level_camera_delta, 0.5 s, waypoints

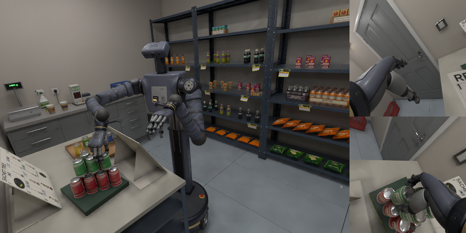R -416 500 847, 0 100 0, -12 0 -99, 58, tips 15 10 125, 24 83 125, 6 83 126, -10 41 61, -22 40 55. L -124 367 792, -26 82 -51, 37 57 73, 96, tips 15 12 123, 21 -106 124, 4 -106 125, -13 -107 122, -28 -104 102. Base. Camera 694, -3 34 94, 100 9 0

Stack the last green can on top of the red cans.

R497443504500499500504t499498500i499502500m500501500r500500504l500499504 L500500500500500500500 B500500500
